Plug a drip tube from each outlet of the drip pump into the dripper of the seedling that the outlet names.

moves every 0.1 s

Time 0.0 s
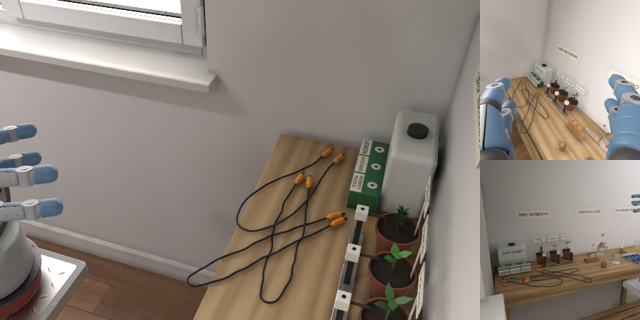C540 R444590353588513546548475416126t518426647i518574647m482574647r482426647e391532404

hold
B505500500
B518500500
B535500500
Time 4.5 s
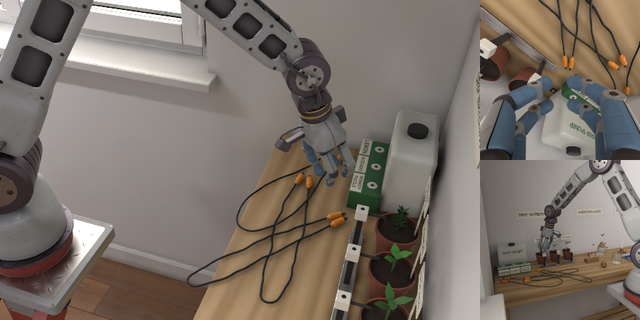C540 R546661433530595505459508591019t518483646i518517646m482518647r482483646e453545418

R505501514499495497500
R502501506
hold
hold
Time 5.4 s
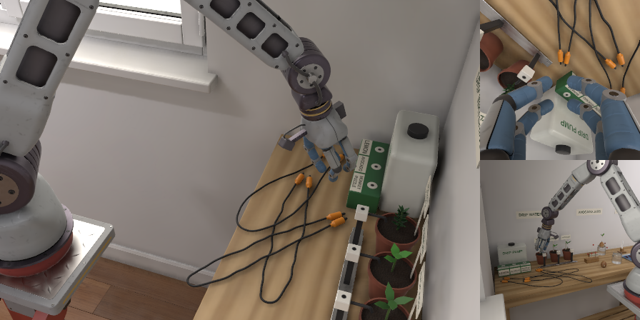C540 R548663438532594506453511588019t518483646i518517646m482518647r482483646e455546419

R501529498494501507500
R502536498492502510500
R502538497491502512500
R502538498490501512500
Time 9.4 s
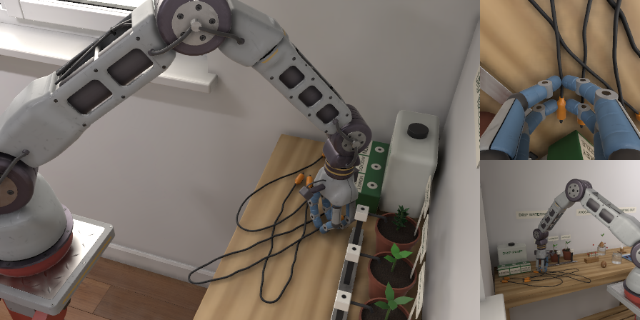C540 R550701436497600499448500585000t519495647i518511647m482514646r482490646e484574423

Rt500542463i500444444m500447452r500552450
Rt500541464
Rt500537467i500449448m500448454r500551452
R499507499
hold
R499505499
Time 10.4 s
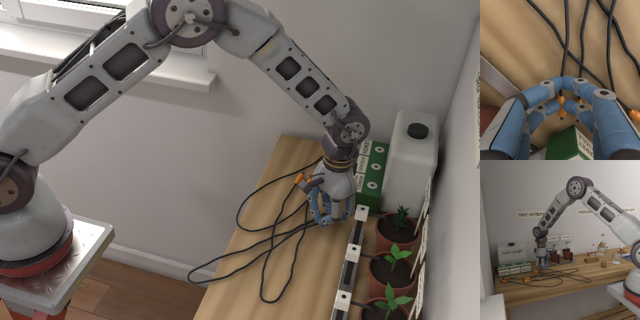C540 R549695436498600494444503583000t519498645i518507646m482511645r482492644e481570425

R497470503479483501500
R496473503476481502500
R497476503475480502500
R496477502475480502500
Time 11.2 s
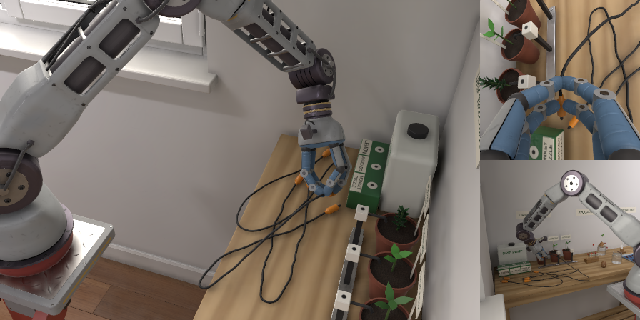C540 R547674435515575435411539524000t519498645i518507646m482511645r482492645e472567443

R497483500475480502500
R497483499475479502500
R498483498475479502500
R499482497476480501500
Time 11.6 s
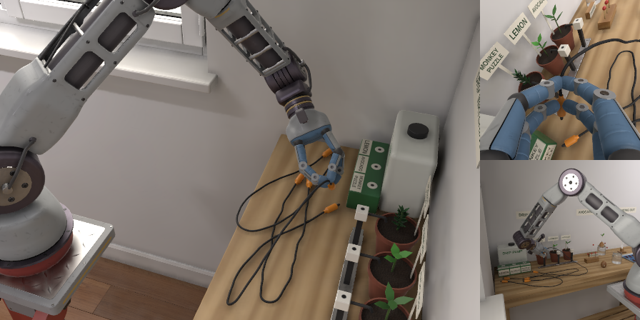C540 R546666434536549421409538482000t519498645i518507646m482511645r482492645e468567450

R501482497476480501500
R502481494475480502500
R505481492475480502500
R508483490476480501500
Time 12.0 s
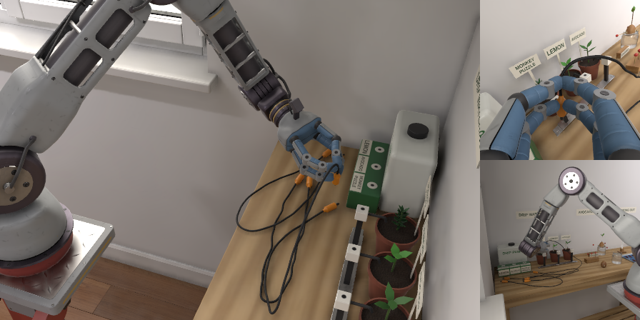C540 R548657432559522422420523445000t519498645i518507646m482511645r482492645e466566451

R515489486476480501500
R520497483478482502500
R522508482485488501500
R521517485493494500500
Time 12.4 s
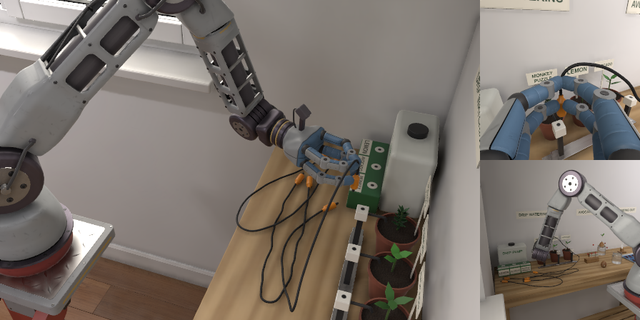C540 R556655426576502436436502424000t519498645i518507646m482511645r482492645e472569447

R515519490497497500500
R507514494499499500500
R503508497
hold
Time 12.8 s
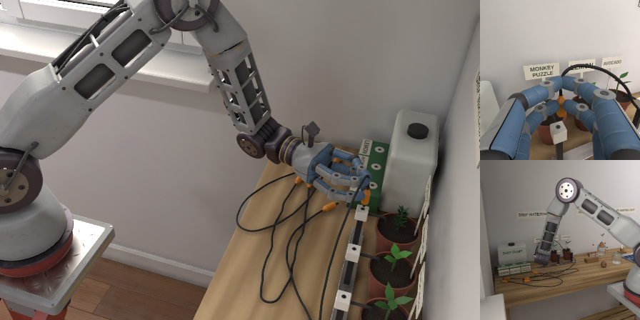C540 R560661423578500437437500422000t519498645i518507646m482511645r482492645e477575446

hold
hold
hold
Ri500448447
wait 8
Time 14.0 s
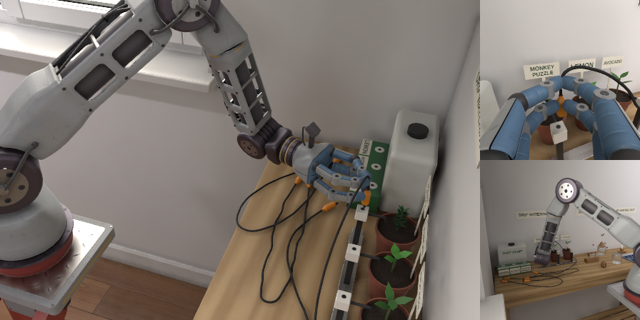C540 R560661423578500437437500422000t519499645i518507646m482511645r482492645e477575446

R500502504501500501500
R501505506
R501506505
R501506501
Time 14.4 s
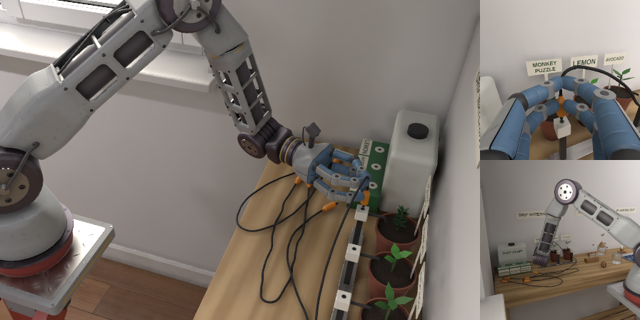C540 R561663425578501437437500422000t519499645i518507646m482511645r482492645e477576447

R500505500
R500506500
R500507500
R500507500
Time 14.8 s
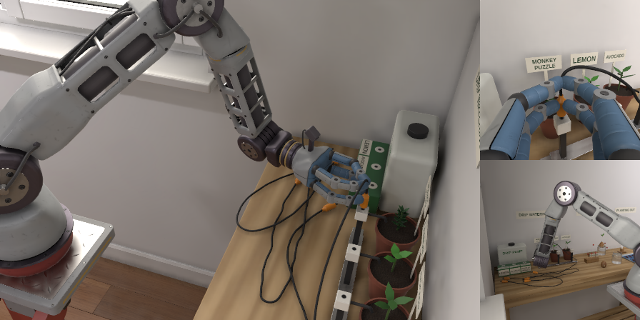C540 R561665425578501437437500422000t519499645i518508646m482511645r482492645e479578447

R500506500
hold
hold
R500506500
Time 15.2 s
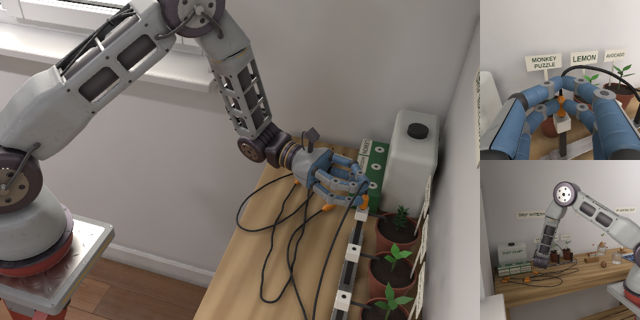C540 R561666425578501437437500422000t519499645i518508646m482511645r482492645e479578448

R500509500
R500512500
R500514500
R500515500
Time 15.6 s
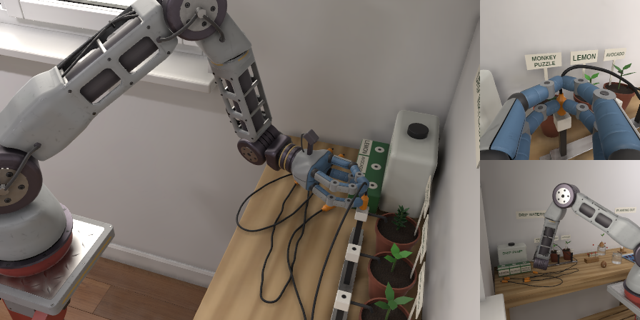C540 R561667425578500437437500422000t519499645i518507646m482511645r482492645e480580448

R500514500
R499511500t499537467
hold
hold
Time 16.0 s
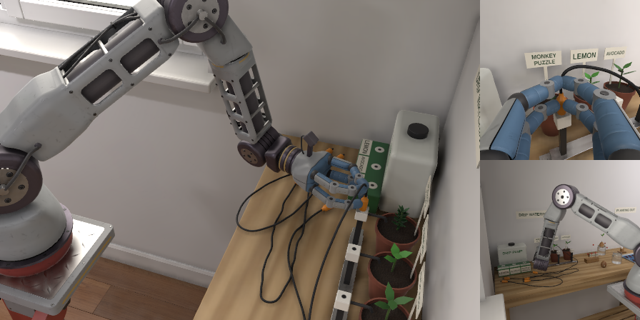C540 R561668425578499437437500422000t519499645i518507646m482511645r482492645e480581448

R500506500
R500503500
R500500500
R500497500
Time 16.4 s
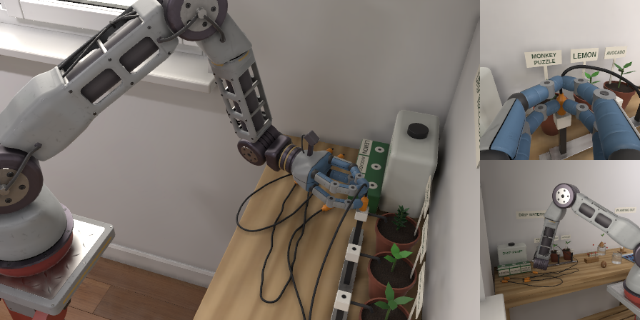C540 R561668425578501437437500422000t519499645i518507646m482511645r482492645e480580448

hold
hold
R500503500
R500507500
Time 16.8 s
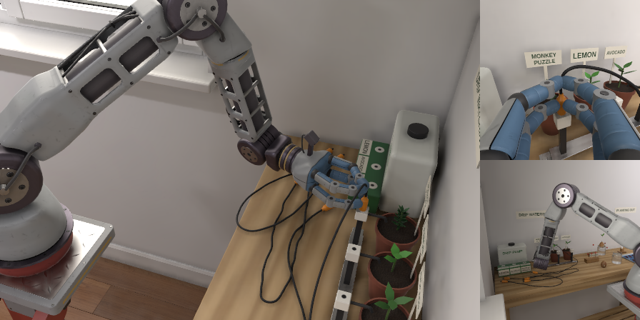C540 R561668425578501437437500422000t519499645i518507646m482511645r482492645e480580448

R500508500
hold
R500505500
R500502500
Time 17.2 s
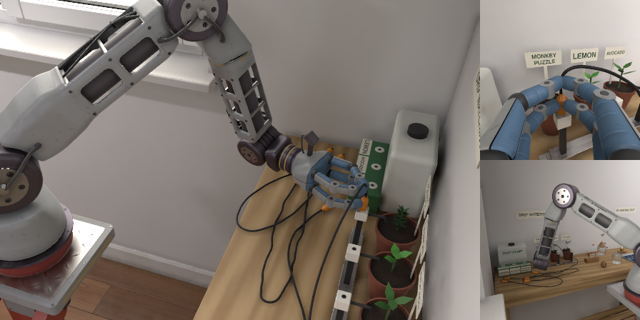C540 R561668425578501437437500422000t519499645i518507646m482511645r482492645e480580448

R500501500
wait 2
R500502500t499534472i500451454m500453460r500546458
R500503500t499516488i500469479m500469481r500529481
Rt499493499i500498497m500496498r500502498
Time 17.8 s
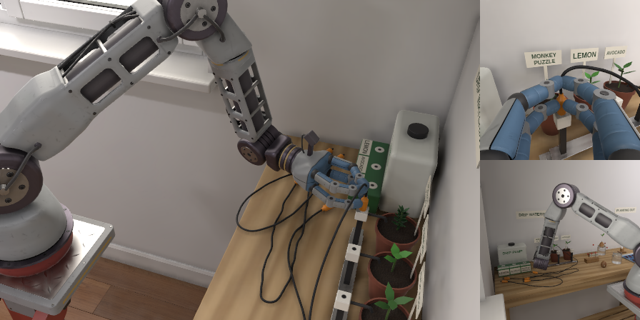C540 R561668425578501437437500422000t519498645i518507646m482511645r482492645e480580448

Rt499484502i500511501m500507502r500490502
Rt499486502i500514502m500508502r500488502
Ri500512502m500509502r500487503
Ri500505501r500495501
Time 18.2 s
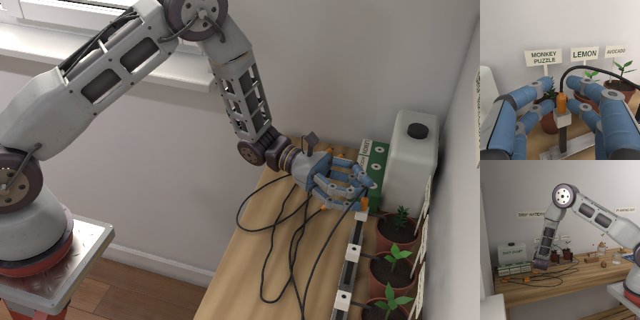C540 R561669425578501437437500422019t518482647i518517647m482518647r482482647e480580448

Rm500501500r500499500
Rm500499500r500502500
Ri500499500
Rr500501500
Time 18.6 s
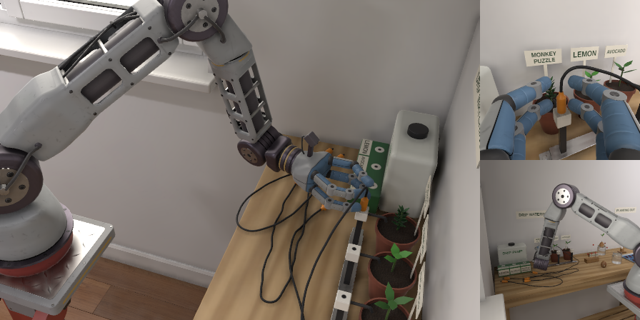C540 R561669425578501437437500422021t518482647i518519647m482519647r482481647e480580448

R496500503t500501500m500499500r500501500
R490499508
R488497512506504499500
R489497512515510497500
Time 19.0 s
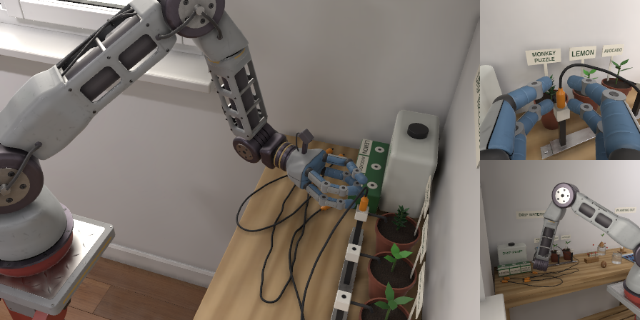C540 R557668428577503436436503423020t518482647i518518647m482518647r482482647e478579450

R491497511523514495500
R493497510526516495500
R494496508527517495500
R494497507527518495500
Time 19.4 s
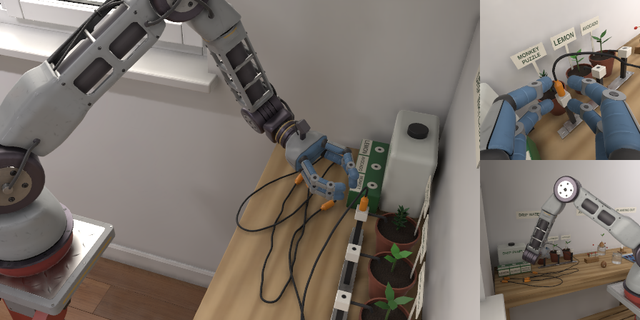C540 R553667431562523425422531446020t518483647i518518647m482518647r482483647e472573452

R495497507527518494500
R495497507527517494500
R495497506528517495500
R496497505528517495500
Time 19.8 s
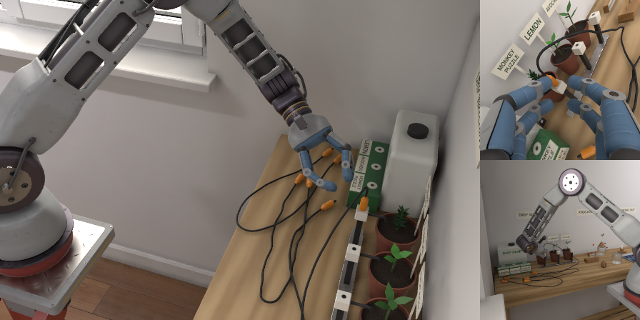C540 R551667434545549426416552484020t518483647i518518647m482518647r482483647e468566448

R496497505527517495500
R496497505527517495500
R496497505527517494500
R496498504527518494500
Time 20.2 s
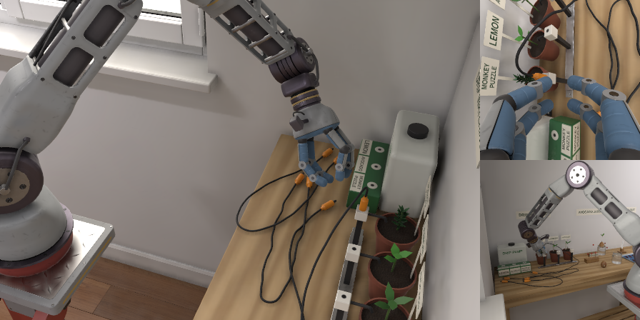C540 R548667437533573440422557527020t518483647i518518647m482518647r482483647e464559441

R496499505527517495500
R497499505527517495500
R498501504527517495500
R499504504528517495500
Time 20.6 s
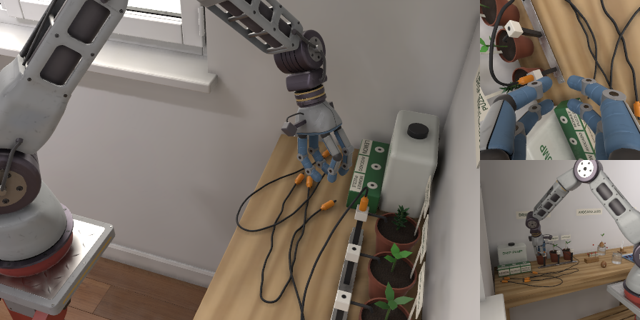C540 R547667439527588462436546561020t518483647i518518647m482518647r482483647e461553433

R500506503528517494500
R501509501527517494500
R501510499525515495500
R501510498522513496500
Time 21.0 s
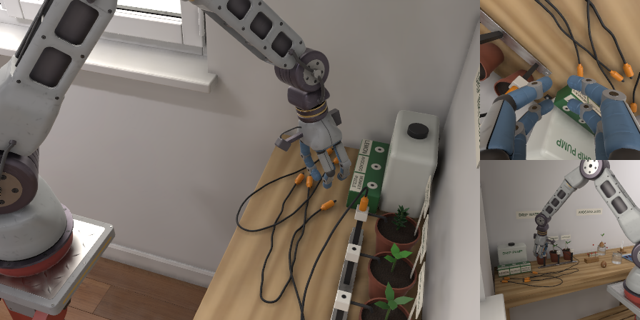C540 R547671441529595495460517590020t518483647i518518647m482518647r482483647e459550425

R501509499516510497500
R501510499509506498500
R500507500504503499500
R500504500
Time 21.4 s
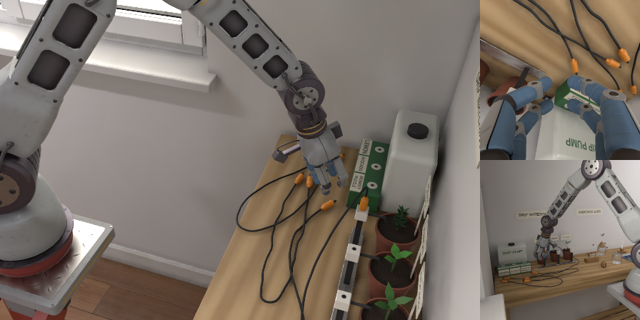C540 R547675441533594507470503595020t518483647i518518647m482518647r482483647e460550422

R500501500
hold
hold
R500504502500499502500
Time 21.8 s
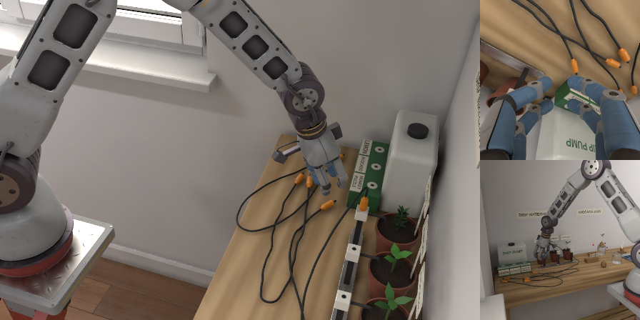C540 R547675441532594507470503595020t518483647i518518647m482518647r482483647e461550421

R499509504499497504500
R499517506497493508500
R499522508495489512500
R500527509494487516500
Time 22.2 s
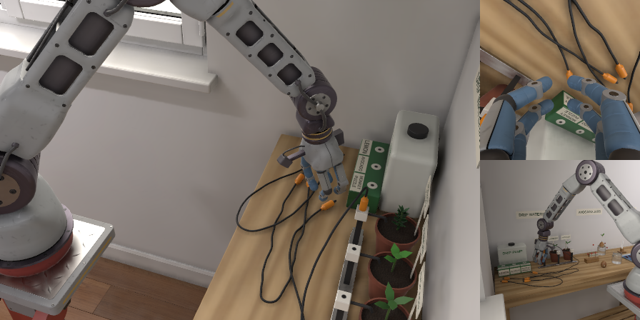C540 R547681444521598506461503592020t518483647i518518647m482518647r482483647e466555424

R499527510494486517500
R499527508495488515500
R499527507496491511500
R500526505497494506500
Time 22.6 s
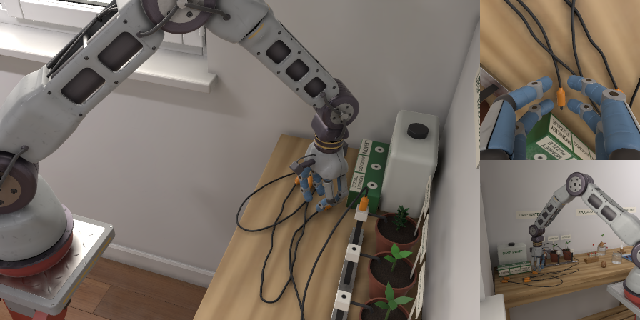C540 R546693447500600500446500584020t518483647i518518647m482518647r482483647e478567428

R500523503
R499516500
R500510500
R500505500
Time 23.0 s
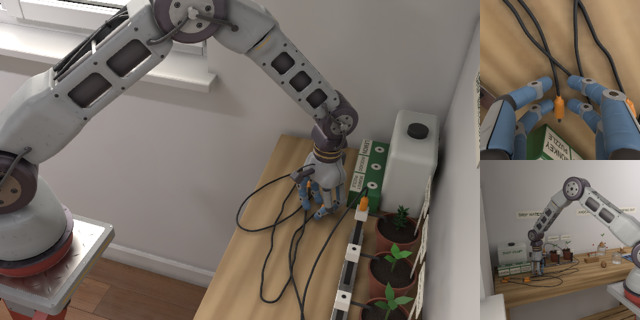C540 R546700448498600499443500582019t518483647i518518647m482518647r482483647e481572430

hold
hold
hold
R501504499t500501500i500499500m500499500r500502500
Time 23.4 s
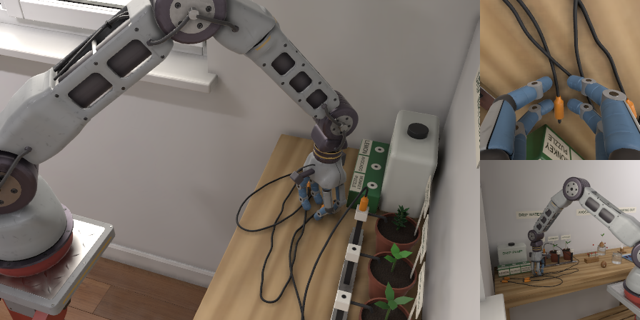C540 R546700448498600499444500583019t518483647i518518646m482518647r482483647e481572430

R501506498t500504500i500496500m500495500r500505500
R501507498500500500500t500505500i500500501r500506500
R501508499t500505500i500501501m500495500r500506500
Rt500505500m500499500r500501500
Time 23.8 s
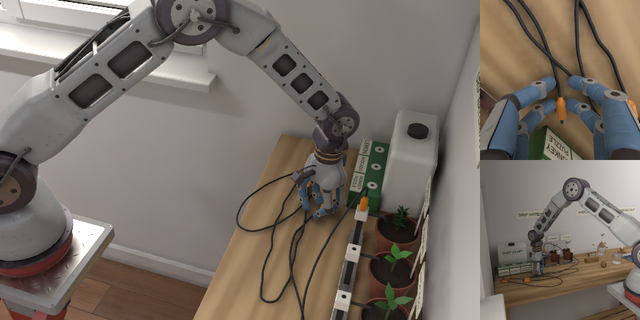C540 R546701447497600499444499583015t518488647i518519646m482515647r482487647e482573430

Rt500505500
Rt500505500
Rt500505500i500501501
Rt500505500
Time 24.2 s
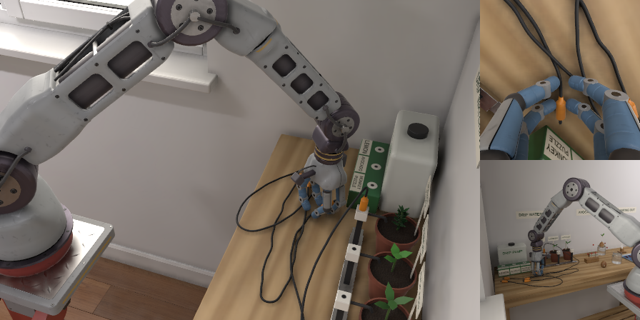C540 R546701447497600499444499583010t518493647i518519646m482515647r482487647e482573430

Rt500506500
Rt500506500i500501501
Rt500511494i500485495m500482493r500517493
Rt500525482i500463481m500461477r500538477
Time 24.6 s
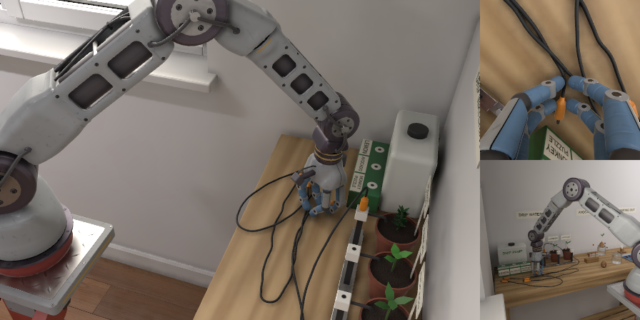C540 R546701447497600499443499582000t518501645i518517645m482514646r482488646e482573430

Rt500536469i500448461m500447455r500552455
R500507499t501535467i500448456m500445449r500553449
Rt500533469i500452459m500445450r500552450
R500506499m500445451
Rr500551451
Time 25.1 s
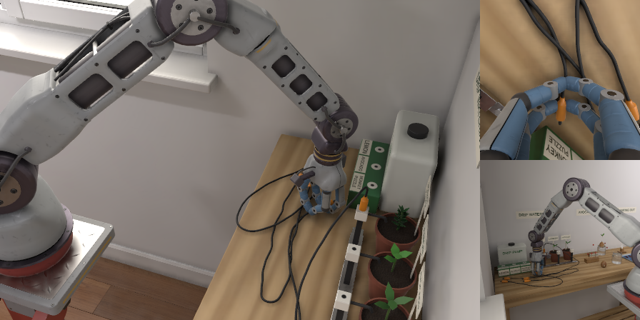C540 R546701447498600500443499582000t518503643i518512643m482514645r482491645e482573430

hold
R500502500
R500492500
R499482502496496500500
R499475504489489499500
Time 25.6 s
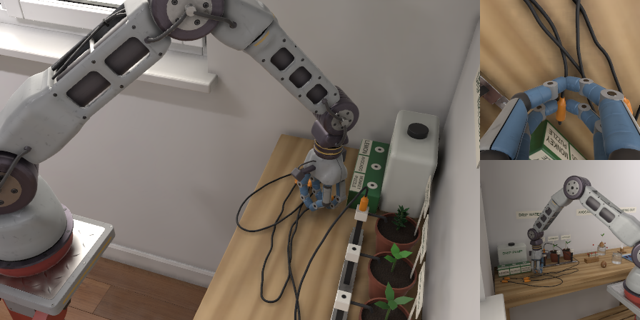C540 R546696448498600496440503580000t518503643i518512643m482513645r482490645e480571430

R501476506482483498500
R503477506477480497500
R503480507475478496500
R503483508475477496500
